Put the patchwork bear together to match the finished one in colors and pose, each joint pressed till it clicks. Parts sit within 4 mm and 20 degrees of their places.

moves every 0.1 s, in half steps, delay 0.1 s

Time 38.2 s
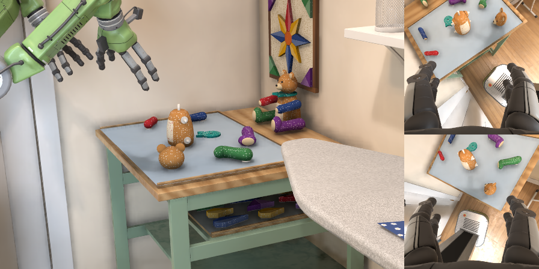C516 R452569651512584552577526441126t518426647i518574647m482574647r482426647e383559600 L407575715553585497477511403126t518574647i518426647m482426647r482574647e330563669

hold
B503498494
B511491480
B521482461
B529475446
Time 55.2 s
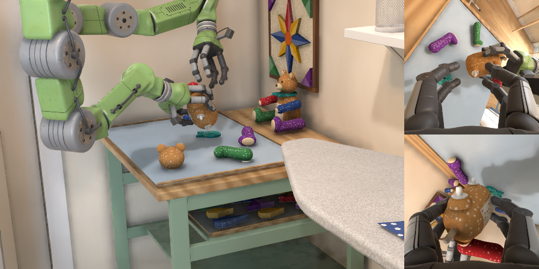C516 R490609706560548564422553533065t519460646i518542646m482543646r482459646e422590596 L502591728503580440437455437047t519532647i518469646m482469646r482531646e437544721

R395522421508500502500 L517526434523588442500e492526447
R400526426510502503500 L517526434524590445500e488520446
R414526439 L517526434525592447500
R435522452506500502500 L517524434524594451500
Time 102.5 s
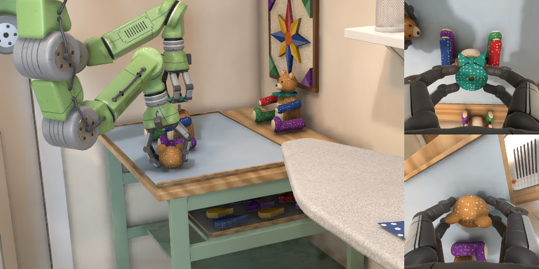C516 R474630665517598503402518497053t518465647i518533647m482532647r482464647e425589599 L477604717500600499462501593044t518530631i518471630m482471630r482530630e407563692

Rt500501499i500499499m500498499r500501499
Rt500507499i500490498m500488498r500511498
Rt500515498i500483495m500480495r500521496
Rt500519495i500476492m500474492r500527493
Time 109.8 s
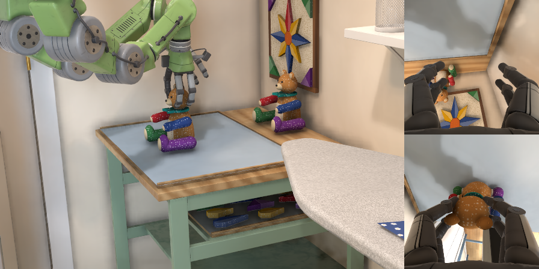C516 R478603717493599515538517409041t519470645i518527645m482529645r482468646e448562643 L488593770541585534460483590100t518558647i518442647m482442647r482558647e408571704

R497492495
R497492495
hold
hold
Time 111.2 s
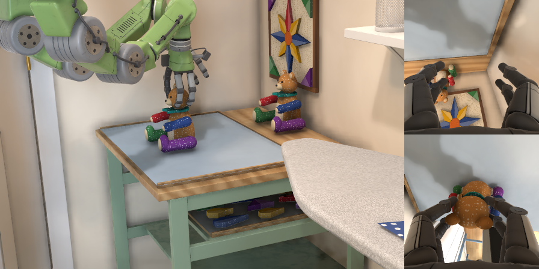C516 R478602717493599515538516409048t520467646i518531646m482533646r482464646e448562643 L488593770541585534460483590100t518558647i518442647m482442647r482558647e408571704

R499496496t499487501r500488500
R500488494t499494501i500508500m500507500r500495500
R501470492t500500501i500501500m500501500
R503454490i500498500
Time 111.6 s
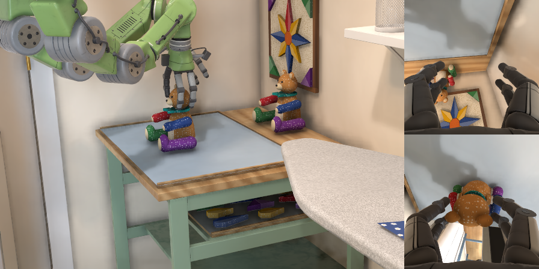C516 R478602717493599515538516409079t519452646i518548646m482547646r482453646e448562643 L488593770541585534460483590100t518558647i518442647m482442647r482558647e408571704

R515442486503500497500t500501500r500501500
R529438480504502493500t500497499i500502500m500503500r500497500
R553442473507504485500t500491499i500509500m500509500r500492500
R577450468511504478500t500489500i500512500m500511500r500489500 L499498497
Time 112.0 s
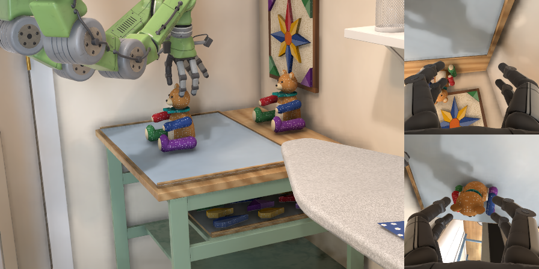C516 R482591715495598517538517409077t519453647i518547646m482547646r482453646e449559642 L488593770541585534460483590100t518558647i518442647m482442647r482558647e408571704

R601464461515504471500i500509500
R614470458519506468500
R619474456520508464500
R616474457520508464500
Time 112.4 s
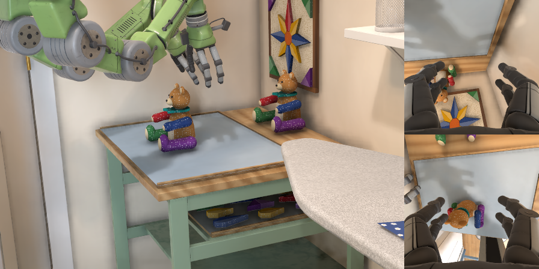C516 R502583708514595527538520410099t519442647i518557647m482557647r482443646e453560637 L488593770541585534460483590100t518558647i518442647m482442647r482558647e408571704

R602478463519506468500
R581480469514504475500
R553488479510504482500
R529492488506502489500
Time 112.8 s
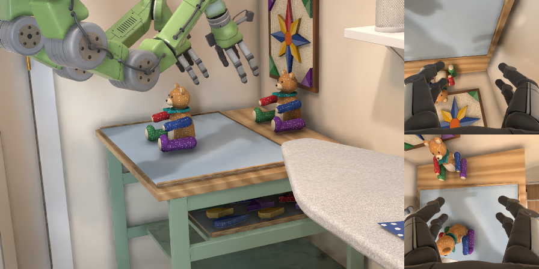C516 R524578701534586537539523411099t519442647i518558647m482557647r482442646e457564630 L488593770541585534460483590100t518558647i518442647m482442647r482558647e408571704

R510498495
hold
R499498497
hold
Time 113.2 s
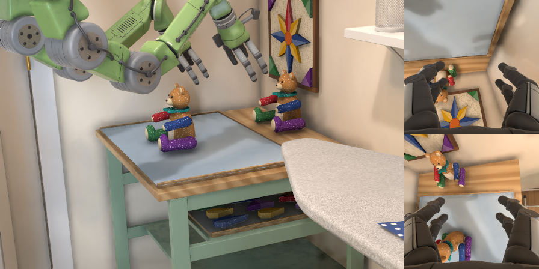C516 R528577700538584539539523411099t519442647i518558647m482558647r482442646e458565629 L488593770541585534460483590100t518558647i518442647m482442647r482558647e408571704

hold
hold
hold
hold
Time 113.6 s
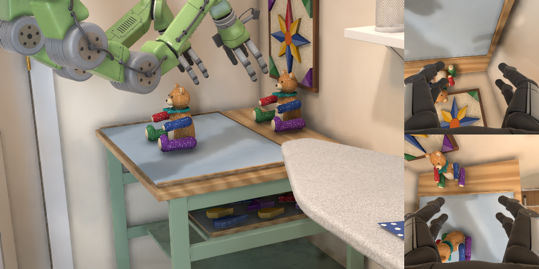C516 R528577700538584539539523411099t519442647i518558647m482558647r482442646e458565629 L488593770541585534460483590100t518558647i518442647m482442647r482558647e408571704

hold
hold
hold
hold
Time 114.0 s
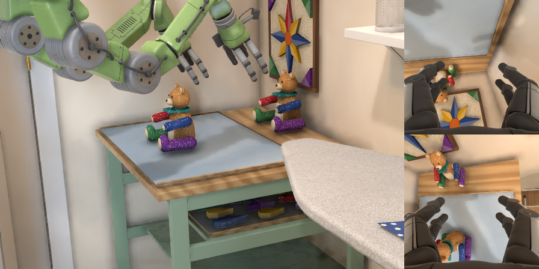C516 R528577700538584539539523411099t519442647i518558647m482558647r482442646e458565629 L488593770541585534460483590100t518558647i518442647m482442647r482558647e408571704

done
